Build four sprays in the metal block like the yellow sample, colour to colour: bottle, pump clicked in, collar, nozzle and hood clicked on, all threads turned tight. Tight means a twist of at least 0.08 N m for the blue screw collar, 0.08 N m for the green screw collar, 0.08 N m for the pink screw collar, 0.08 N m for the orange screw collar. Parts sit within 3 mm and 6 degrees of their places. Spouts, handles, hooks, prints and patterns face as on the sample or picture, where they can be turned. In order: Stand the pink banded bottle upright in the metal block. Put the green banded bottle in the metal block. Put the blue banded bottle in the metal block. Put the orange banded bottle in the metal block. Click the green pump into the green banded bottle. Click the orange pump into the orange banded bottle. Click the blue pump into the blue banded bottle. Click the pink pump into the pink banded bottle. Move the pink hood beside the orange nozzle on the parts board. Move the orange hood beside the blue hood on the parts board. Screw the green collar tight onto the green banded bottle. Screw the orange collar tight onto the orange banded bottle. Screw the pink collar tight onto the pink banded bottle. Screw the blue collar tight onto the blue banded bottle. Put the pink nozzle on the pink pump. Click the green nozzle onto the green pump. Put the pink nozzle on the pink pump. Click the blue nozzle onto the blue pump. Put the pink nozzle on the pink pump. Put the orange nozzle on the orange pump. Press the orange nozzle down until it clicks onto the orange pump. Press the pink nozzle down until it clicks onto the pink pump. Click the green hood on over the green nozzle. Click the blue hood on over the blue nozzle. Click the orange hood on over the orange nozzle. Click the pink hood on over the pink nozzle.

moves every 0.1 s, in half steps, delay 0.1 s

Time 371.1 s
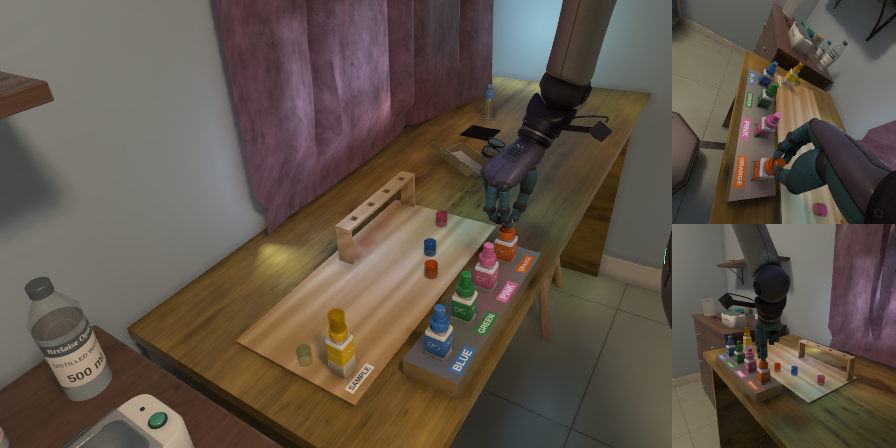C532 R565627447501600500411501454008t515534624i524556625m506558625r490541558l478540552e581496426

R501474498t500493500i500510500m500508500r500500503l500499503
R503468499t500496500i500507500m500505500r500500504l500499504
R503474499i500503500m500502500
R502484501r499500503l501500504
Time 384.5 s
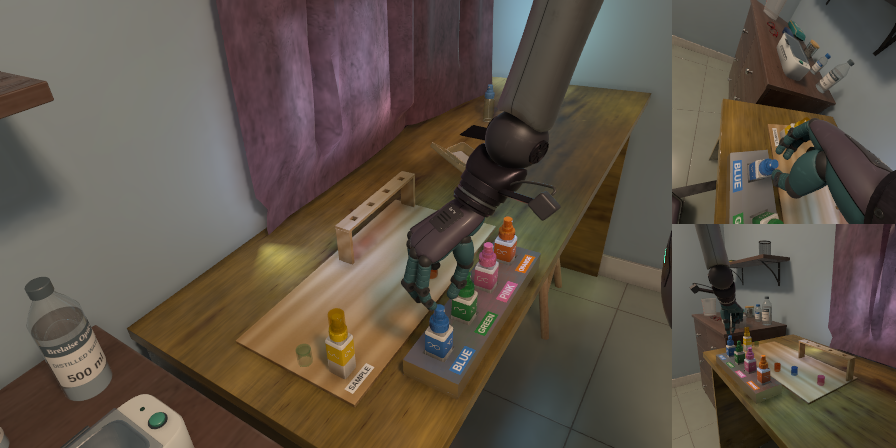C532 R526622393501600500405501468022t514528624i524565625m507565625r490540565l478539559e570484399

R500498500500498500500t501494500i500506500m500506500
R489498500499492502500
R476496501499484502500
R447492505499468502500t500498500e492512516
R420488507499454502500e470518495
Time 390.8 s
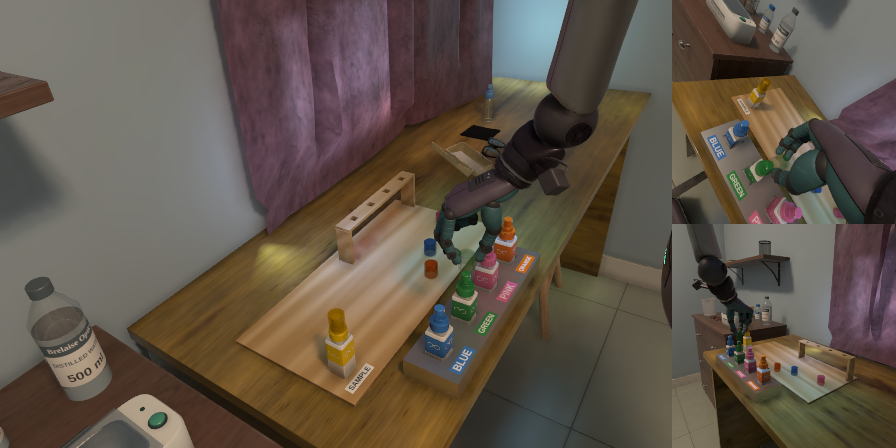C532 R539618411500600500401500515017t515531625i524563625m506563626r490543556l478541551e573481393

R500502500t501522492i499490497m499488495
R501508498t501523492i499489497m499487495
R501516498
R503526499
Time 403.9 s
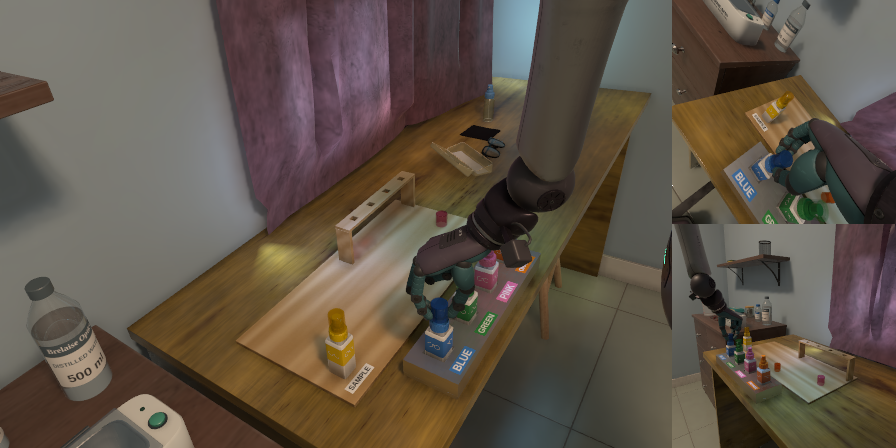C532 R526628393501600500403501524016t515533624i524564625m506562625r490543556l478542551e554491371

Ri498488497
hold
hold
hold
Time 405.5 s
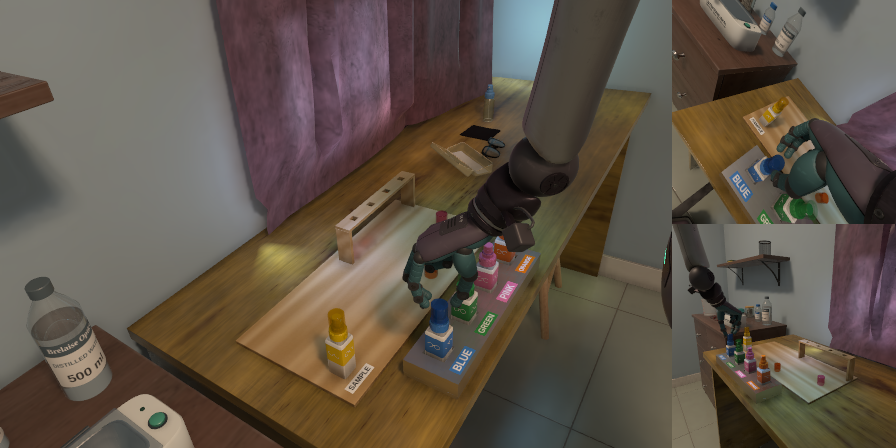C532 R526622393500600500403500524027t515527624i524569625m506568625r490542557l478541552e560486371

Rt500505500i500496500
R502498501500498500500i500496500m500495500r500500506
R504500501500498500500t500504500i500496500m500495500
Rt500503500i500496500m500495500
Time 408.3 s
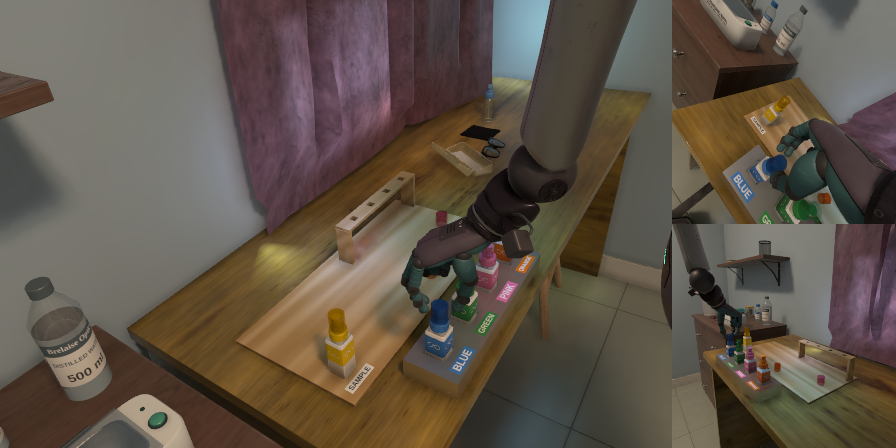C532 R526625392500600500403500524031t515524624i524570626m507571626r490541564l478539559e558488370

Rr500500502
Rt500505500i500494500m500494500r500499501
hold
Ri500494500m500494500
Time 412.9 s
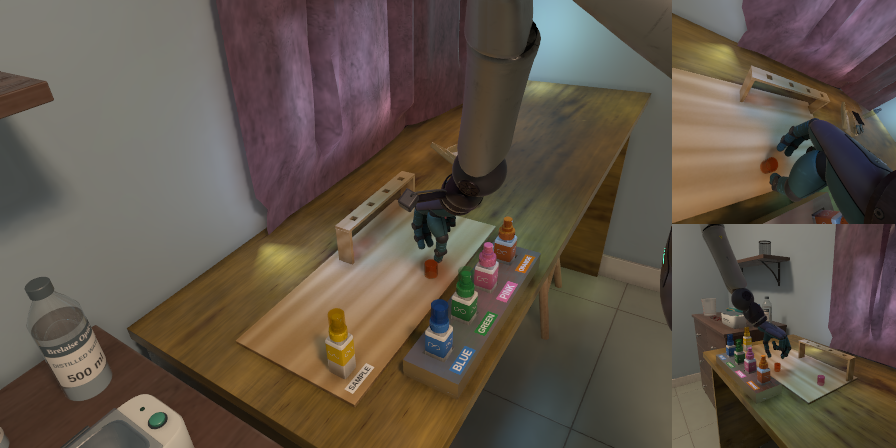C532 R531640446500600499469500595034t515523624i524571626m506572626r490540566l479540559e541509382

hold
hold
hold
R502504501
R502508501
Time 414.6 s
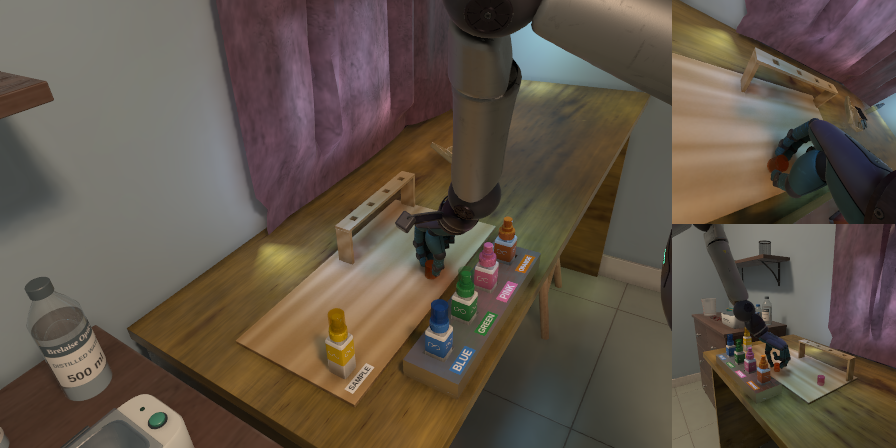C532 R531649447501600500470500595020t515527624i524562626m506562626r490540566l478539560e536519382

Rt500504499i499498499m500499499l501500499
Rt500509498i499496498m500497498r500500497l501501498
Rt501513497i499494498m500496498l501500497
Rr500500497l501500497
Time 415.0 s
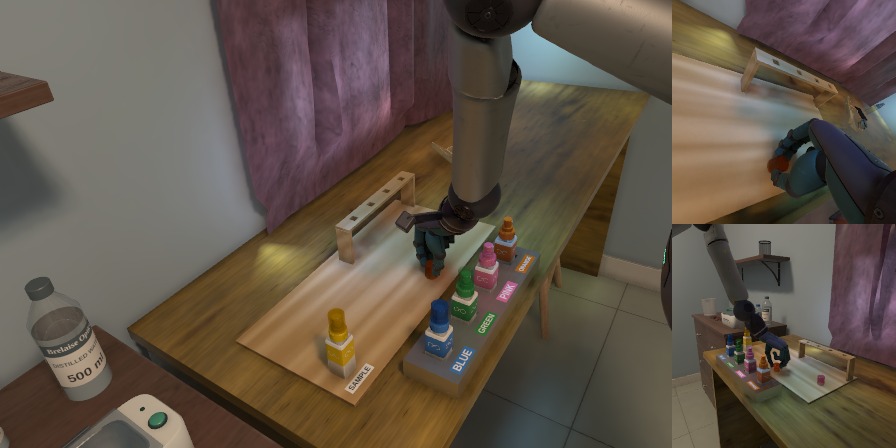C532 R531649447501600500470500595018t515528624i524561625m506562625r490540565l479539558e536519382

R502496501t501512497i499494498m500494498r500500497l501500497
R502488501r500500497
R511468500r500500497l500500498
R525438501500496500500r500500497l500500498
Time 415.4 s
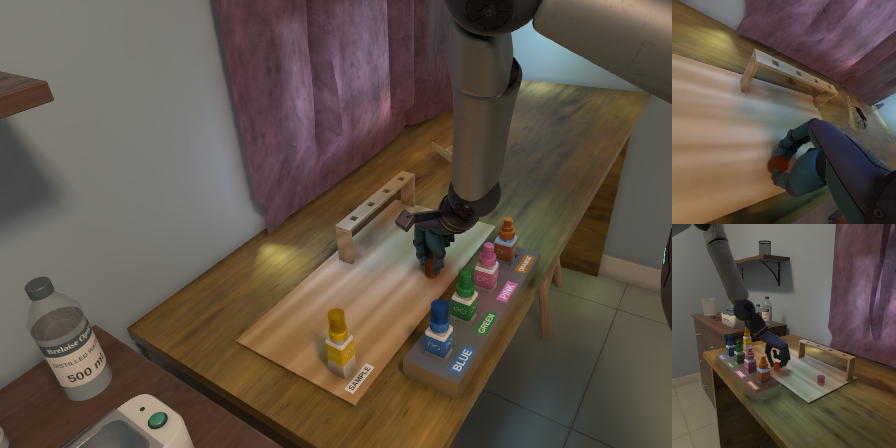C532 R531648447501600500470500595017t515529624i524561625m506561625r490540561l479539555e536518382

R555406502500488500500
R593380505499480502500r500501497l500501498
R625374504499474502500
R645380504499470502500
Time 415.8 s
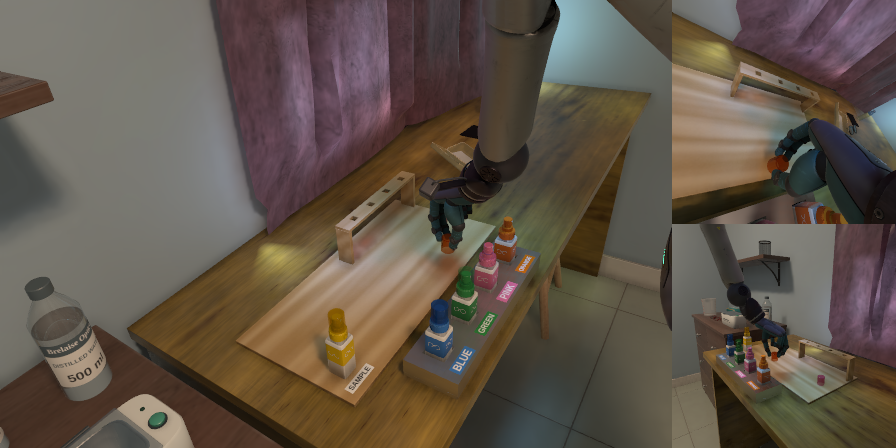C532 R541632447501600501463500593017t515529624i524561625m506561625r490540558l479540553e545504386

R635410502500470500500r500501499l500501499
R608450500498476499500
R569484499498484499500e552480538
R537500500t502512497r500501499l500501499e517498522
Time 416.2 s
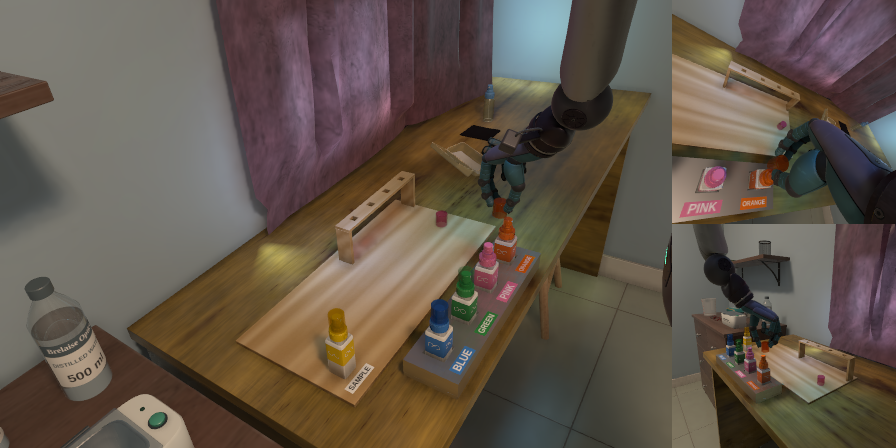C532 R562618447500600500449500586017t515529624i524561625m506561625r490541557l478541552e569484397

R515502500500496500500e501502509
hold
hold
hold
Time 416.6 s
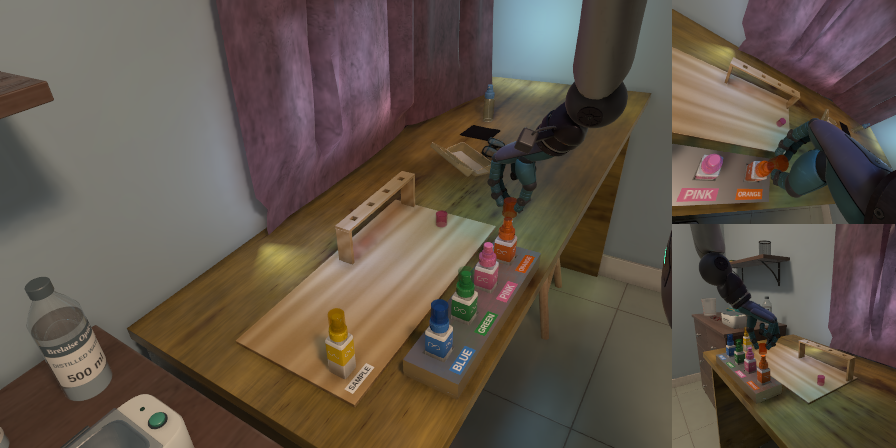C532 R565618447500600500447500584017t516529624i524561625m506561625r490542556l478542551e572484400

hold
hold
hold
R501500498
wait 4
R502502501
R500508500
R499516502
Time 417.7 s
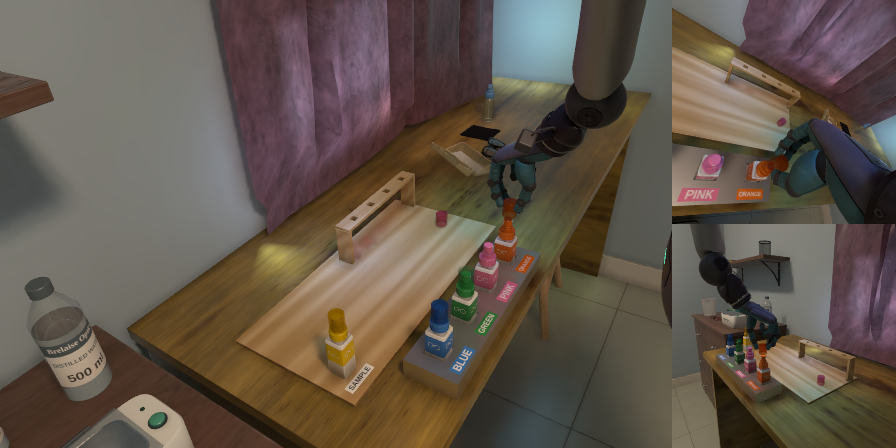C532 R565619447500600500447500585017t516529624i524561625m506561625r490542556l478542551e571484400

R500526500
R502532501
R502532501
R502526501
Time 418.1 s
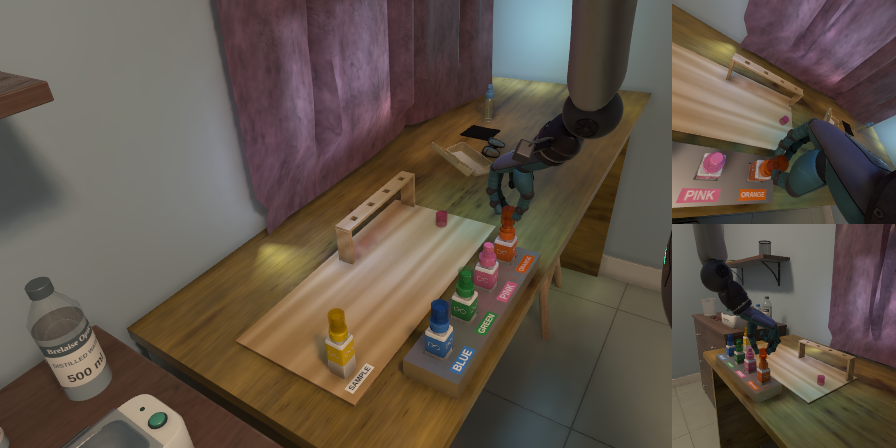C532 R565623447500600500447500585017t516529624i524561625m506561625r490542556l478542551e567488402

R503516499
Rt501509498i499496499m500496498r500501500
Rt500503500i500499500m500499500
R503498499500498500500t500499500i500501500m500501500r500499500
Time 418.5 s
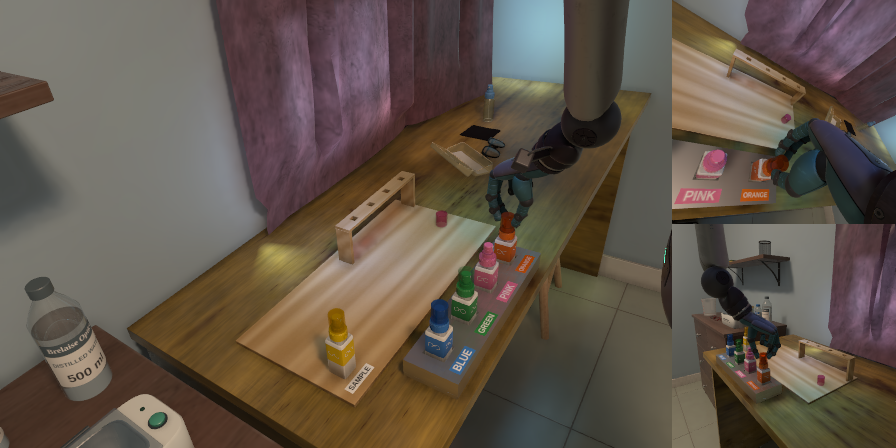C532 R565626447500600500447500585017t516529624i524561625m507561625r490542556l478542551e564491405

R503490499t500497500i500503500m500503500r500499500
R503482497t500495500i500505500m500505500
R503474497t500495500i500507500m500507500r500499504l501498504
R503472497t500499500i500505500m500505500l500499503
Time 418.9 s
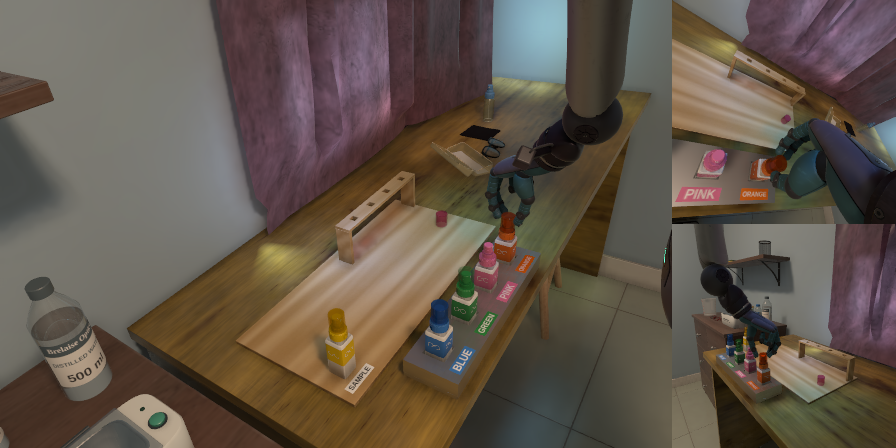C532 R565624447500600500446500584025t515525625i524565625m507565625r490542556l478542551e565490404

R503478499r500499508l501498506
Rt500507500i500495500m500495500r499499507l501499506
R502496501500498500500t500507500l501499505
Ri500495500m500495500
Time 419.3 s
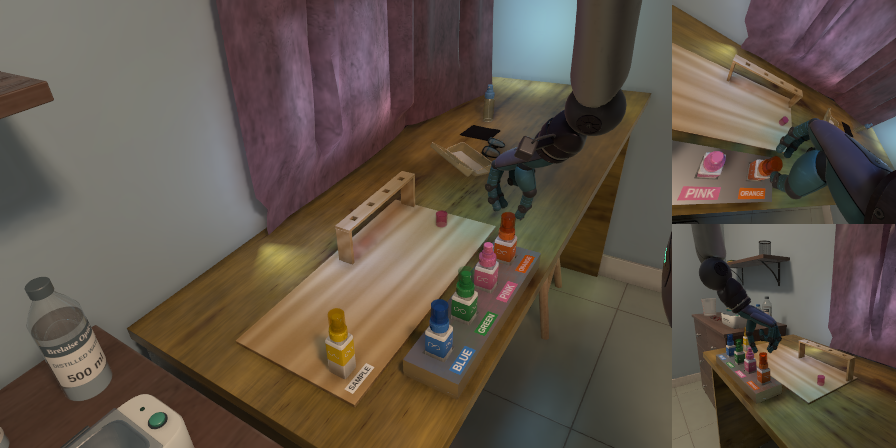C532 R565621447500600500446500584025t515527625i524566626m507567625r490540565l479539558e569486402

Rt500505500i500494500m500495500
R503498499500498500500t500505500i500495500m500495500
Rt500505500i500494500m500495500
Rt500505500i500494500m500494500
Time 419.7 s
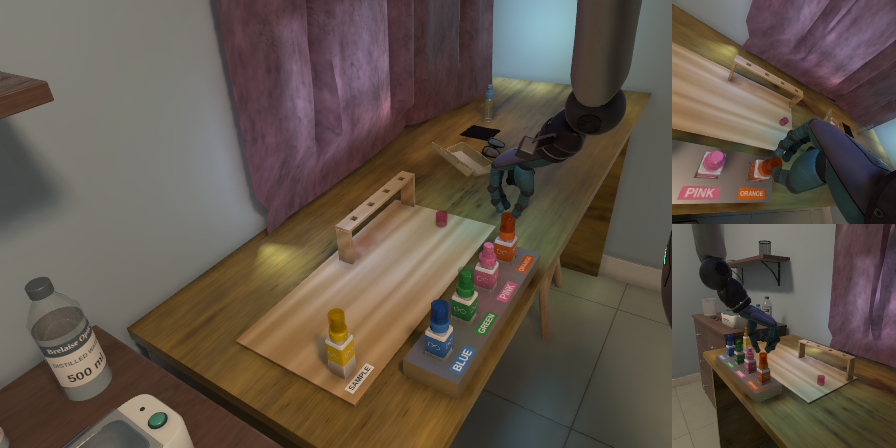C532 R565621447501600500445500583012t515533625i524560626m507560625r490540566l479539559e569486402

R503502499t499505500i500494500m500495500
R503506499t499505500i500494500m500494500
R502516501499502502500t500505500i500495500m500494500
R502522501t500502499i499498499m500499499
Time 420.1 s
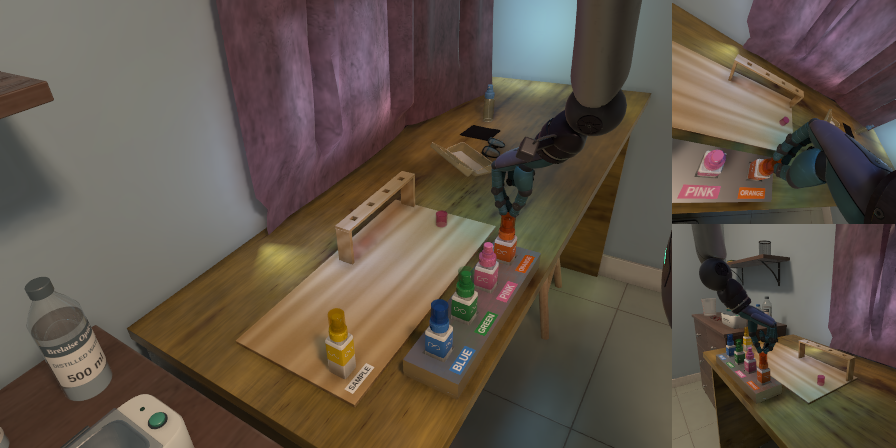C532 R565622447501600500445500583000t515539625i524553626m507554626r490540566l479539559e569487402

R503528499t501507498i499496499m500497499r500501499l500500499
R503534497498502499500t501509497i499497498m499497498r500500497l500500498
Rl500500497
Rr500500497
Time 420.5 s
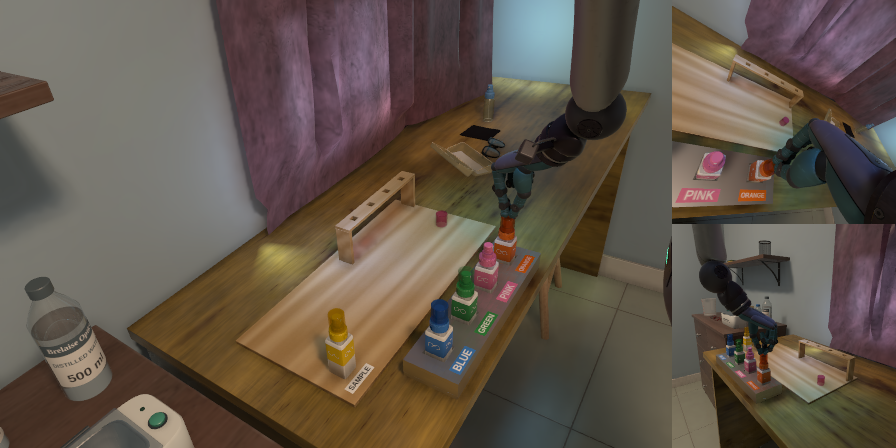C532 R565623447499600501446499584000t514539625i523548625m506550624r490540564l479539558e568488404

R503520497t502511497i500499499m500499500r500500497l501500498
R506510496t502512496r500500497l501501498
R505500498t503513496i500498499m500498499r500500497l501501498
R503492497t503514495i499498499r500501497l500501498
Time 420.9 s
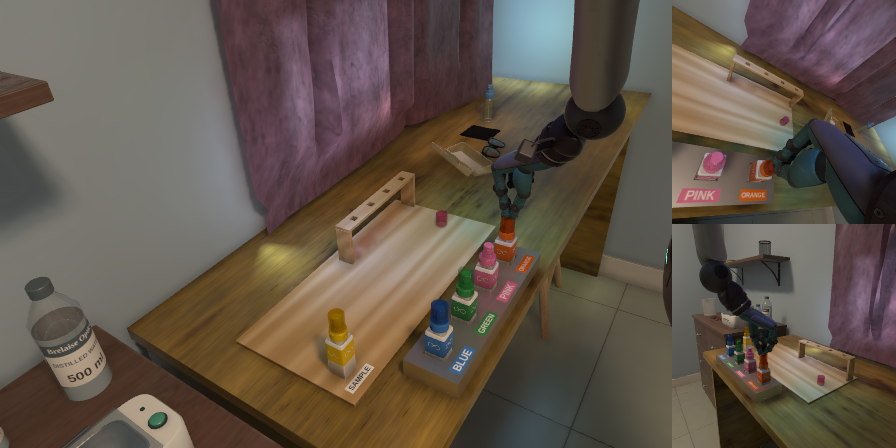C532 R565623447499600500446500584000t513539625i523546624m506549624r490540561l479540555e568488404

R503490499l500500498
R503492499500502500500i499500500l500500498
R503496499t502505498i501505500m500503500r500500501l501500500
R503500499500500500500t502492500i502515502m501513501r500500503l500500503
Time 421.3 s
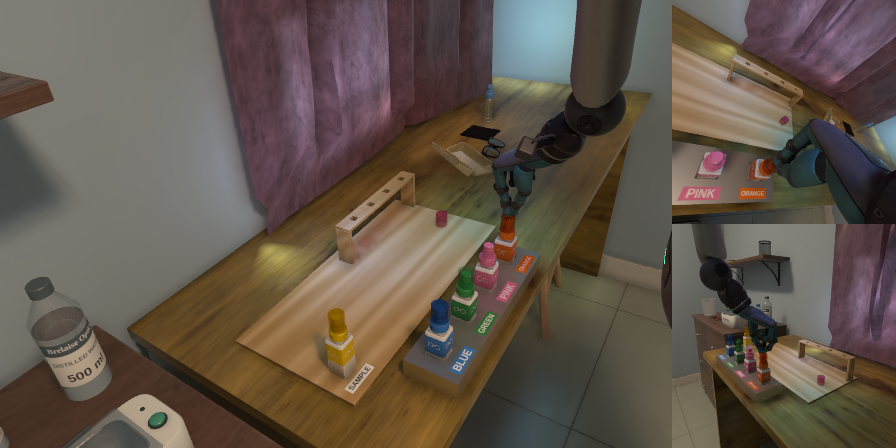C532 R565622447500600500446500584000t514541624i522547625m506550624r490541559l479540553e569487403

R503508499t501483501i501520501m500519502r500500504l500499504
R502516501t501482501i501518501m500517501
R502522501i500511499r500500502
R502524501i500505499r500500502l500500502
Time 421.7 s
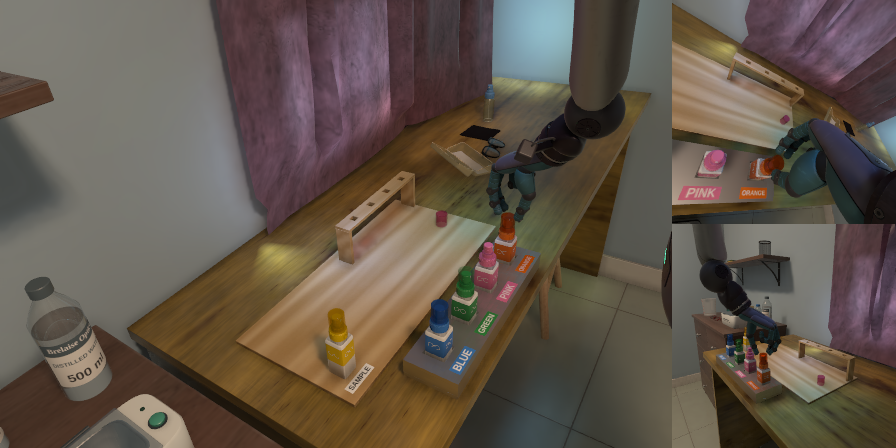C532 R565623447500600499446501584027t515526625i524567626m506569625r490541563l478539556e568488403

R503518499r500500502
Rr500500502
Rr500500502l501500502
Rt500505500i500496500m500495500
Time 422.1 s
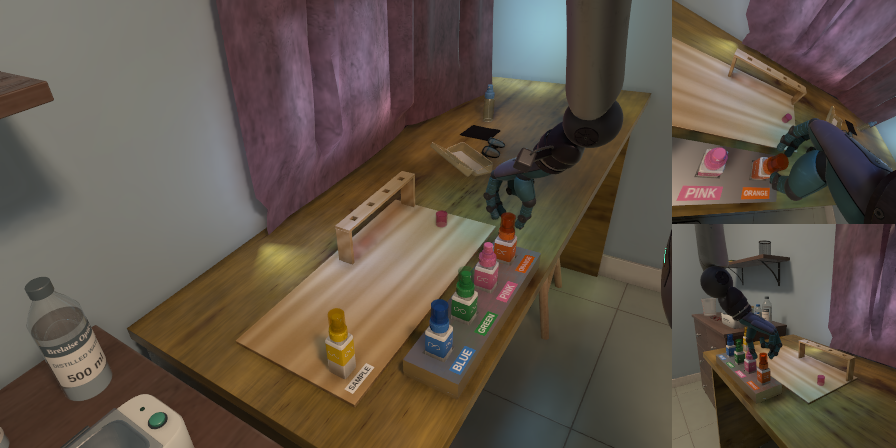C532 R565626447500600500446500584032t515524624i524570625m506570625r490540565l478539558e565491406

hold
Ri500496500
Rt500504500i500496500m500495500
Rt500504500i500496500m500495500
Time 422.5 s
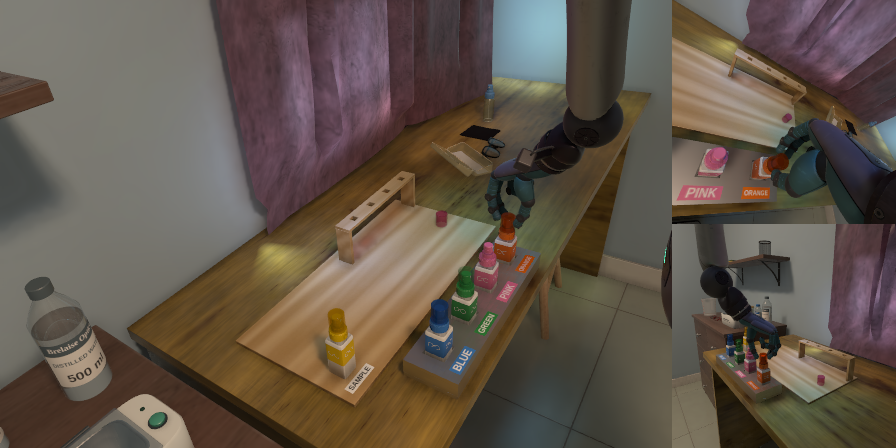C532 R565626447500600500446500584023t515528624i524566625m506566625r490540566l479539560e565491406

Ri500496500
Rt500499500i500495500m500501500
Rt500503499i499499500m500499499
Rt500508498i499498499m500497499r500500498l500500499
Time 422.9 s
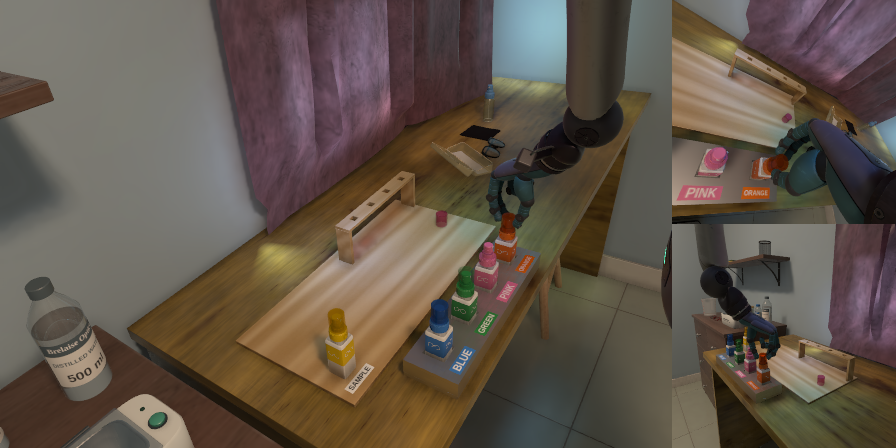C532 R565626447500600500446500584020t515528625i524563626m506563625r490540566l479539560e565491406

Rt501511498m500495499r500500497l500500497
Rt500508498m500496499
R501496498i500496499r500500497
R500494500m500495498r500500497l501501498
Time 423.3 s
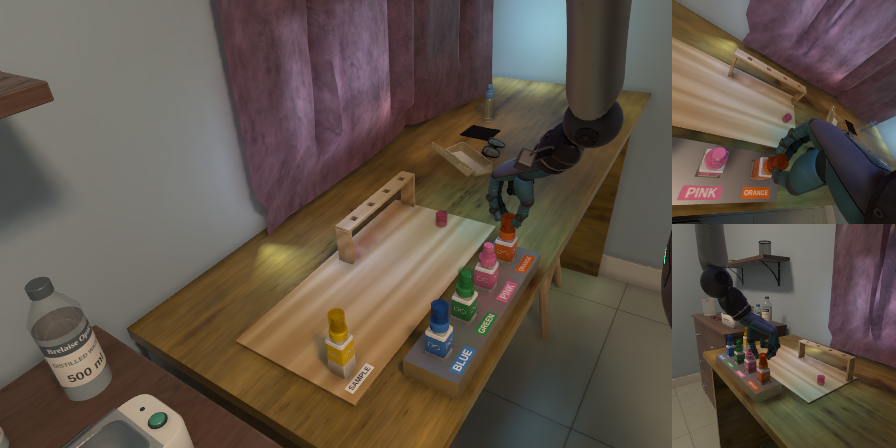C532 R565626447500600500446500584018t515531624i524564625m506563626r490540563l479539557e565491406

R500490500t500507498l501501498
R502488501t501508498r500500497l501501498
Ri499497499l500500498
R503494499r500501497l500500498
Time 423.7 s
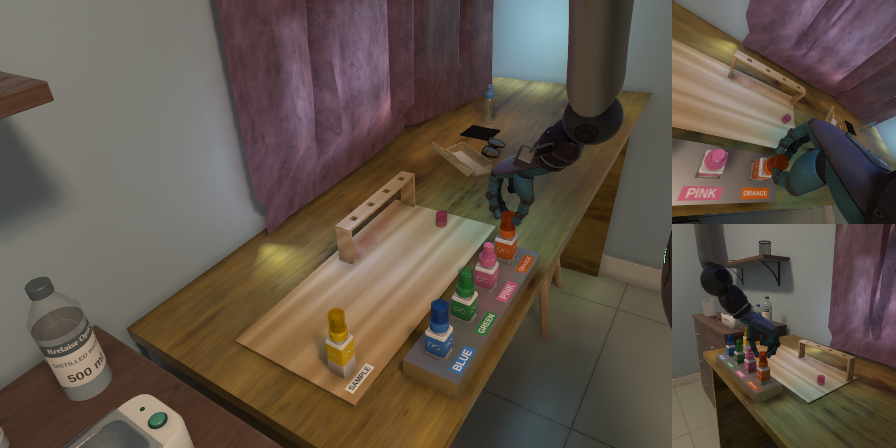C532 R565625447500600500446501584018t515530624i524563625m506563625r490540560l479540555e566490405

hold
Rr500501498l500501498
hold
Rr499501498
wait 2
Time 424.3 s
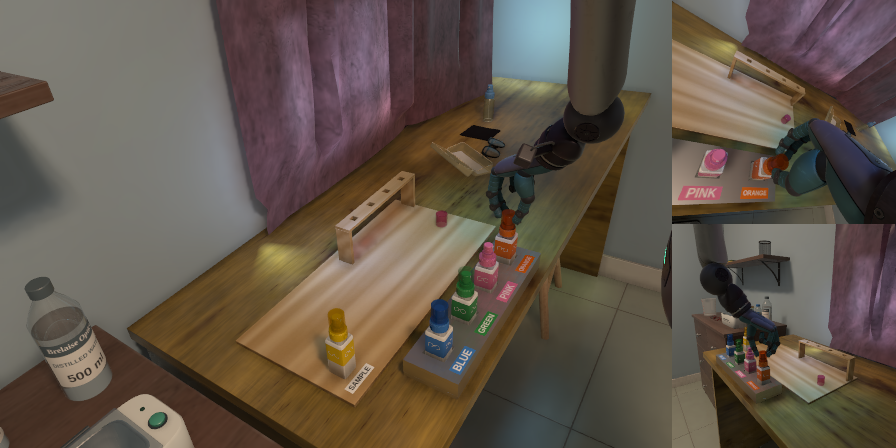C532 R565624447500600500446500584018t516530624i524563625m506563625r490542556l478541552e567489404

R502502501
R502506501
R502508501
R503508499
R503506499
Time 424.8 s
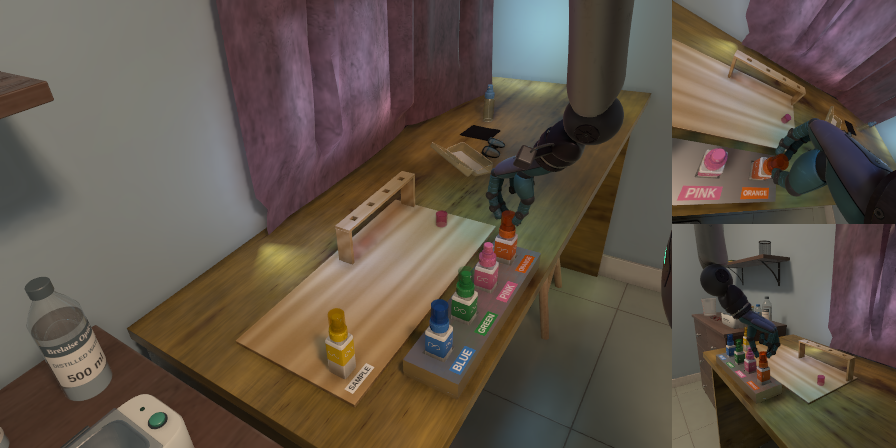C532 R565625447500600499446501584018t516530624i524563625m506563625r490542556l478541552e566490405

Rt500506499i500498500m500497499r500501500
Rt500502500i500499500m500499500
R500498500t500499500i500501500m500501500r500499500
R502488501t500497500i500503500m500503500r500499500
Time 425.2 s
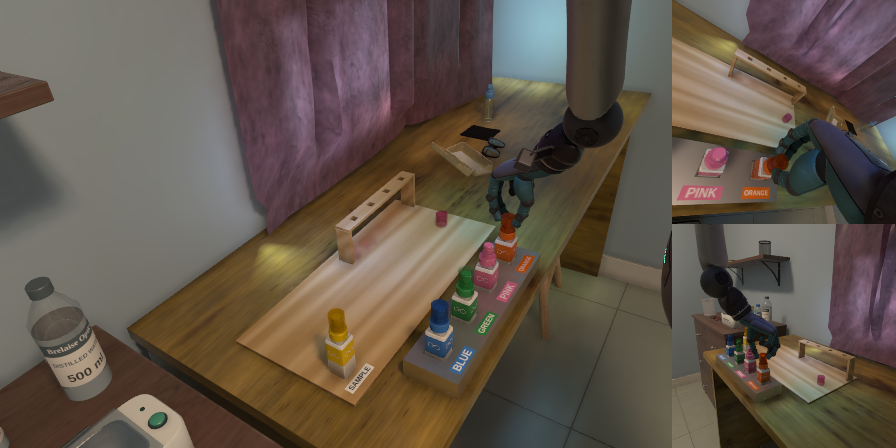C532 R565626447500600500446500584018t515530625i524564626m506563625r490542556l478541552e565491406

R499476502500498500500t500495500i500505500m500505500
R495460513500492500500t500494500i500506500m500507500r500500502l500500502
R484450530500482500500t500496500i500504500m500505500r500499506l500499503
R466460564500462500500e565474526
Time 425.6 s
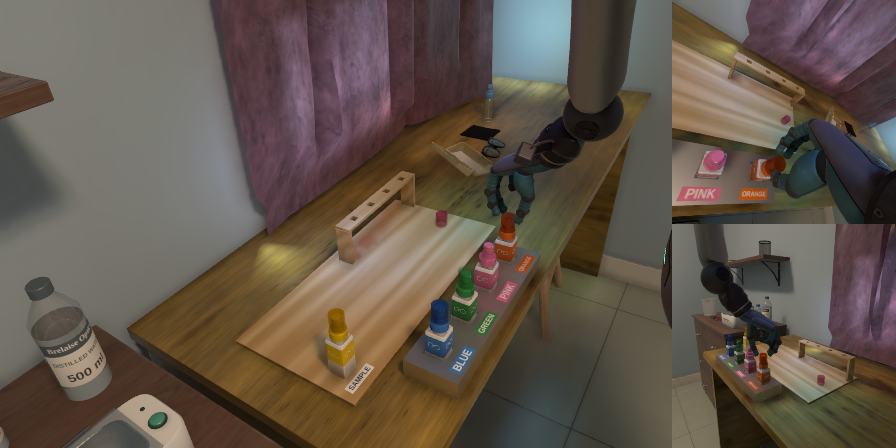C532 R565623448500600499445501583028t515525625i524568625m506568626r490541557l478541552e569488404

R451482597502444501500t500499500i500501500m500501500r500499503l501497504
R438518624502430501500t500499500i500501500r500500502l501498503
R433548637500424500500r500500502l501499503
R432582639500422500500e491618636
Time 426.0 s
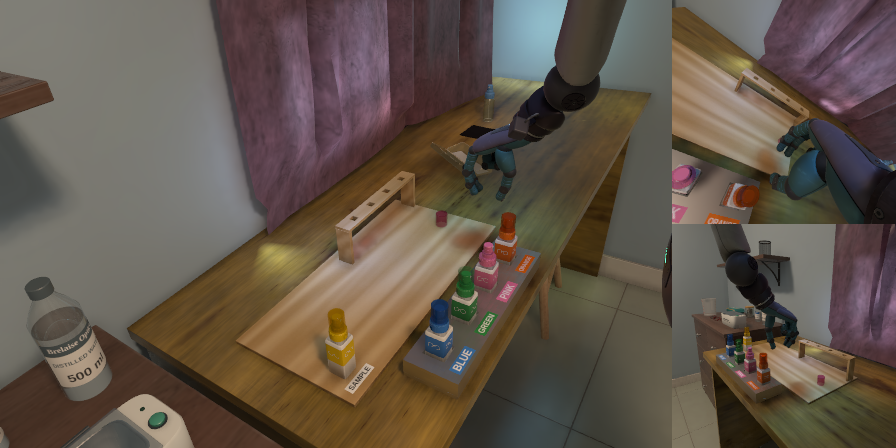C532 R557619462500600500424500565033t515523625i524571625m506571626r490540562l479539556e579487413

R435602631499426502500r500500502l500500502
R447602602499438502500r500500502
R461582571499454502500
R478550539502474501500
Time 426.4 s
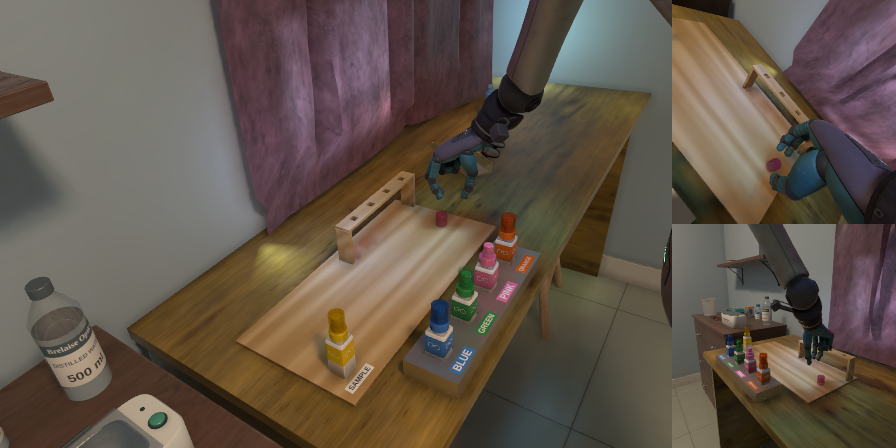C532 R546634485500600500404500527033t515523625i524571625m506571626r490540565l479539559e576508434

R489522517502488501500
hold
hold
R501500498
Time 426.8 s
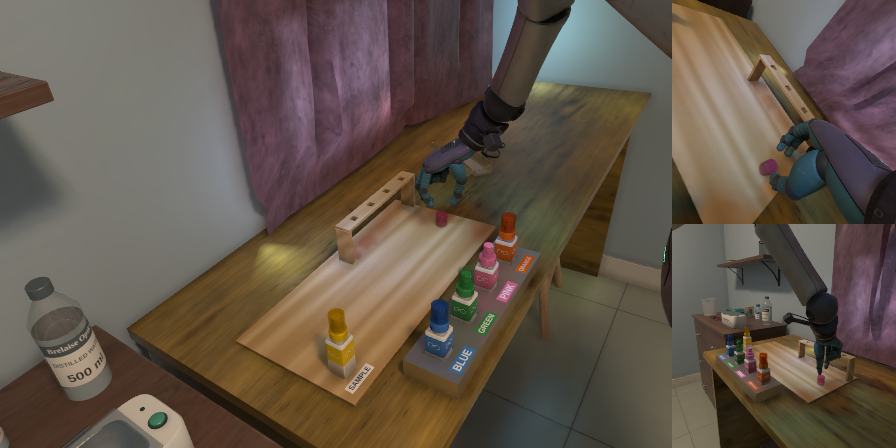C532 R543640490500600500401500515033t515523625i524571625m506571626r490540566l478538559e574517439

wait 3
R501502496
R503506497
R503518497
R505528498
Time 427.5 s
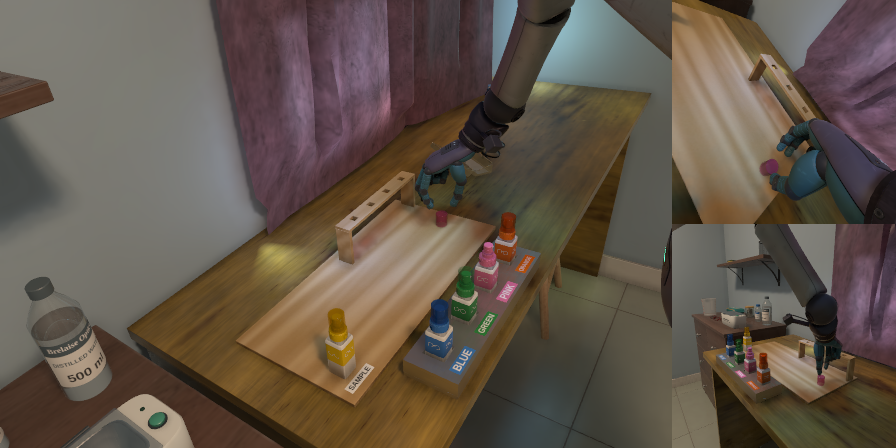C532 R543641490500600500401500515033t515523625i524571625m506571626r490540566l478538559e574517439

R503536497
R503536499
R501528498
R501518498t500506500i500495500m500494500
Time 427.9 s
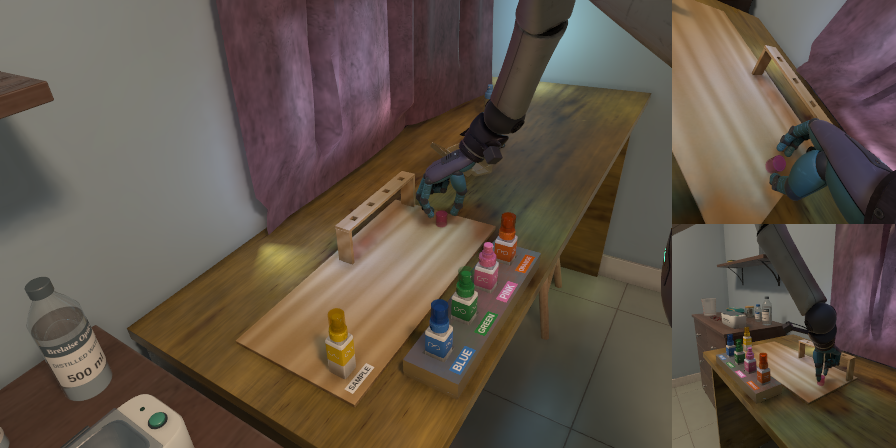C532 R543647490500600500401500515033t515523625i524571625m506571626r490540566l478538559e574521441

hold
R503502499i500495500m500494500
Rt500505500i500494500m500494500
Rt500505500i500495500m500494500
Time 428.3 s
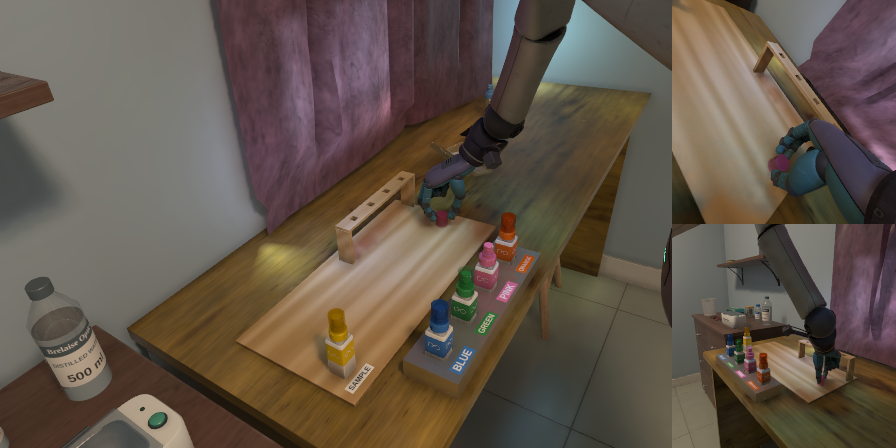C532 R543649490500600500401500515022t515528625i524566625m506565626r490540566l478538559e574523442

Rt500500499i500494500m500499500
Rt500502499i499498500m500498499
Rt500507498i499498499m500496498
Rt501513497i499497498m500494497r500500497l501501498
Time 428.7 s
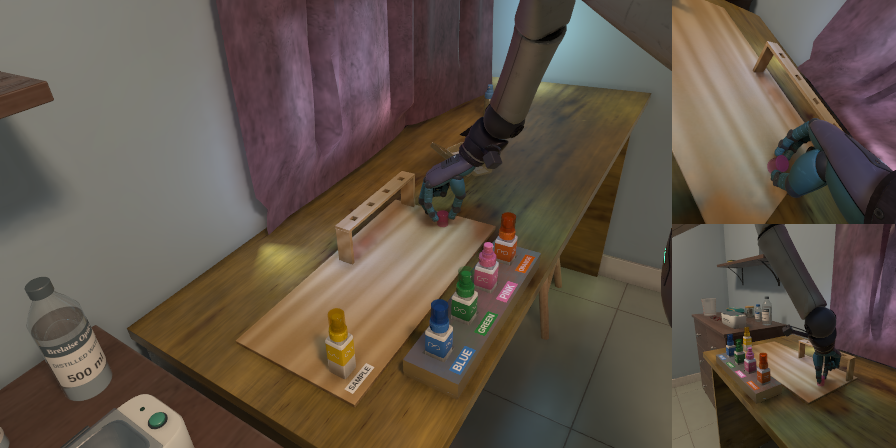C532 R543649490500600500401500515020t515528625i524562626m506563626r490540566l478538559e574523442

Rt501511498m500495498
Rr500500497l501501497
R500496494500504500500m500494498r500500497l501500497
R501490486500510500500
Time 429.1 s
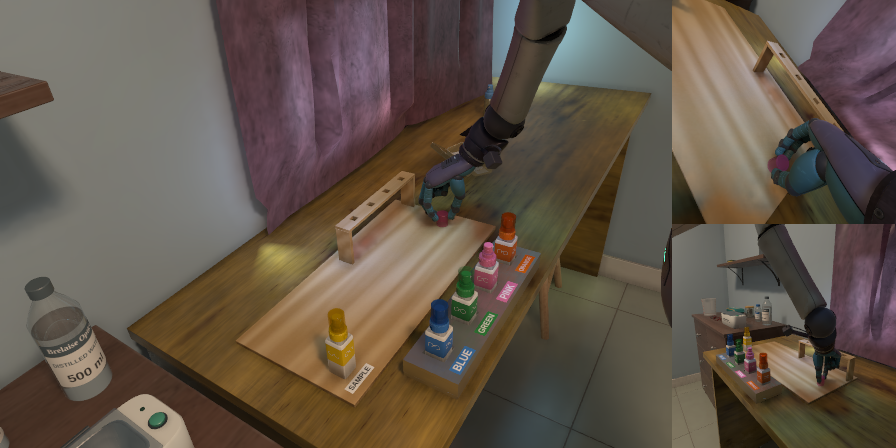C532 R543649490500600500401500516018t516530625i524562625m506563626r490540563l479540557e574523442

R505476459499526502500r500500497l500500498
R511454423499548502500r500501497l500500498
R516436390500564500500
R520430373499572497500t500511497i499496499r500501497l500501498e460392394
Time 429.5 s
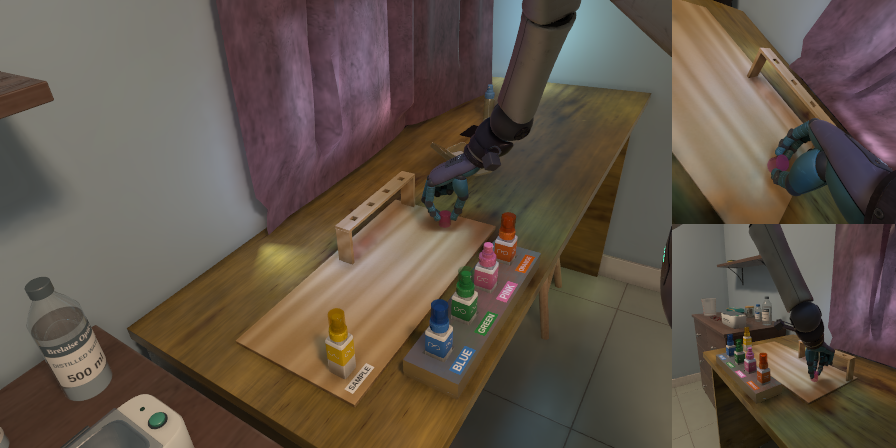C532 R544644482499600500406499534018t516530625i524562625m507563626r490541559l479539554e575516439

R524430370499574497500t500512497i499495499m499493498e430408367
R523430371498576499500t500513496r500501498e420420344
R525426372500580500500l500501499e432426325
R524428374500578500500m500493497r500501499
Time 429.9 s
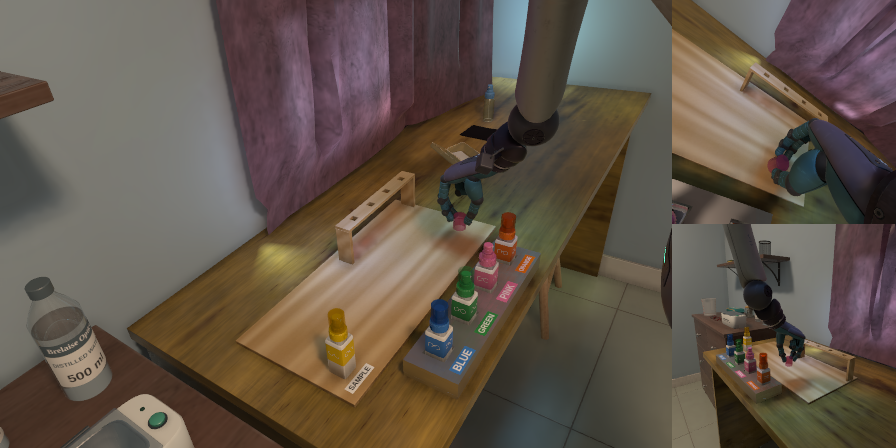C532 R547632460500600500429500570017t515530624i524562625m506563626r490542557l479540552e567499419

R522434384500572500500m500492497r499501499l500501499
R519440398501564498500e483454321
R515448407501560498500e493468323
R513466417500554500500e490490330
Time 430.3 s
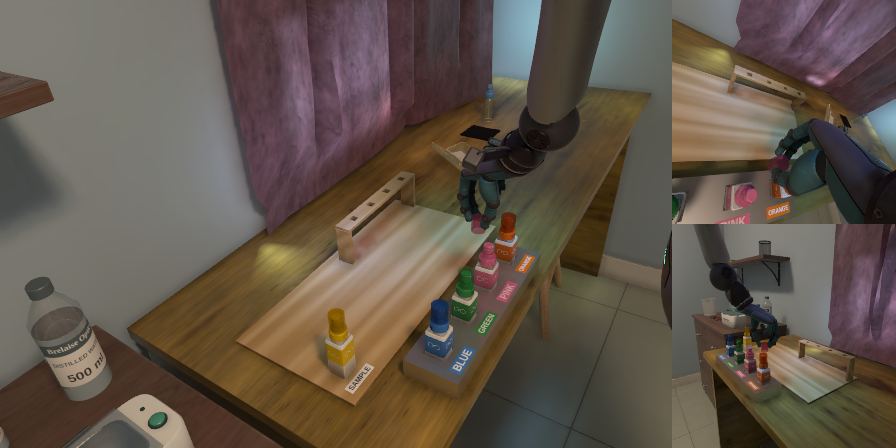C532 R551621440500600500464500593017t515530624i524562625m506563626r490543556l478542551e560489388

R510484426500544500500
R506496453500530500500
hold
hold
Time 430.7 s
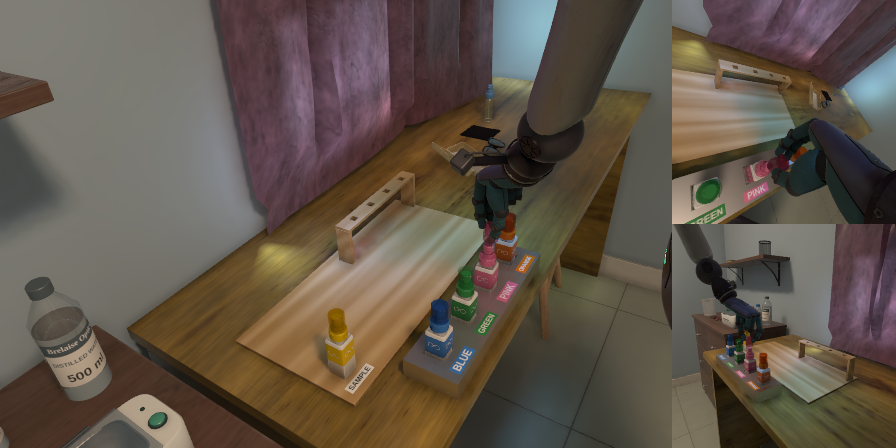C532 R552618429500600500487500599017t515530624i524562625m506563626r489543556l478542551e557489362

hold
R502500501
hold
hold
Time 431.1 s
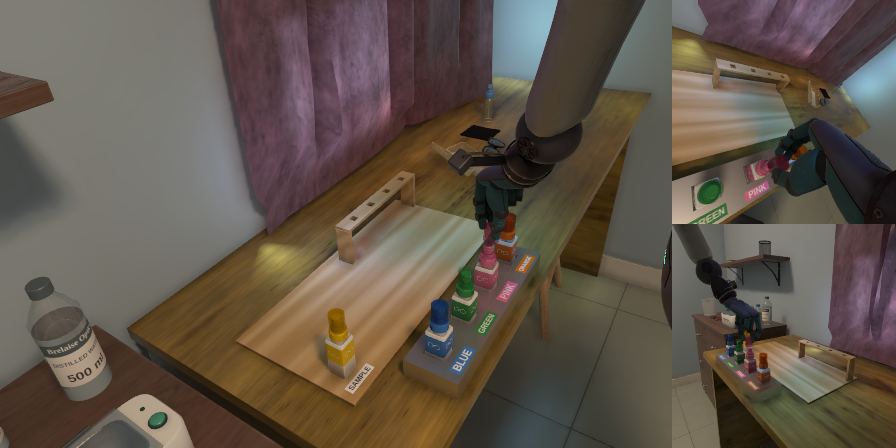C532 R552618429500600500488500599017t515530624i524562625m506563626r489543556l478542551e557490359

hold
R501500503
R499500502
R499506502
R499514502
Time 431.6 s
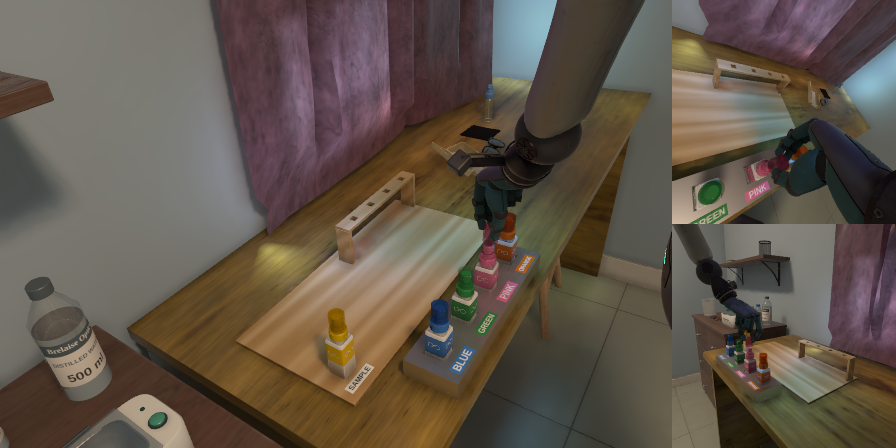C532 R552619429501600500488500599017t515530624i524562625m506563626r489543556l478542551e557490359

R501526503
R501532503
R502532501
R502526501
